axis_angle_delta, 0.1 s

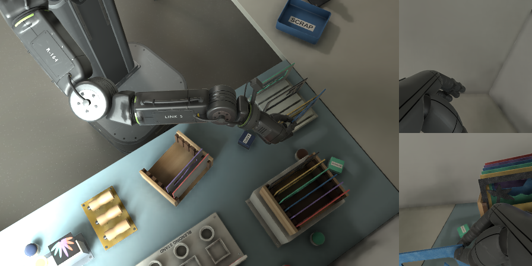R 713 34 148, 22 79 -57, 95 -31 -6, 0, tips 12 34 104, 14 45 106, 6 37 59, -9 34 53, -18 33 48. L 512 262 414, 83 -24 -50, -29 -96 -2, 81, tips 13 10 103, 18 -89 104, 3 -89 105, -11 -90 102, -24 -88 86. Base. Camera 789 -379 1030, -24 26 -94, 75 66 -1

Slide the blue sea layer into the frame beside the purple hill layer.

right position: -0.6 -2.8 5.3; rotation: 1.00 -0.04 0.00 1.5; thumb: 0.1 0.6 -0.2; index: 0.1 -0.7 -0.2; middle: 0.0 0.0 -0.2; ring: 0.0 0.0 -0.1; little: 0.0 0.0 -0.1
left position: 0.0 0.0 0.0; rotation: 0.75 -0.64 0.17 0.1
base: 0.0 0.0 0.0
